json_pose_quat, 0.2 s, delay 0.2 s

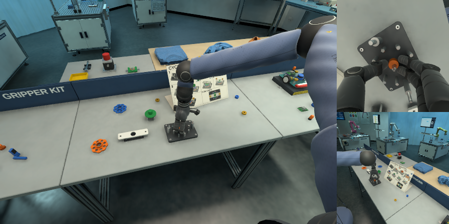R 705 -232 37, 0 0 -100, -84 55 0, 22, tips 0 -23 175, 15 22 177, -15 21 178. Base. Head -13 44. Camera 137 -25 747, 70 -16 -70, -23 -97 0
{"arm": {"position": [0.705, -0.232, 0.037], "rotation": [0.003, -0.474, 0.880, 0.001], "gripper": 0.022, "thumb": [0.000, -0.023, 0.175], "index": [0.015, 0.022, 0.177], "middle": [-0.015, 0.021, 0.178]}, "base": [0.000, 0.000, 0.000], "head": [-0.228, 0.769]}

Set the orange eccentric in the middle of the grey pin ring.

{"arm": {"position": [0.705, -0.232, 0.047], "rotation": [0.003, -0.474, 0.881, 0.002], "gripper": 0.027, "thumb": [0.000, -0.028, 0.177], "middle": [-0.015, 0.023, 0.178]}}
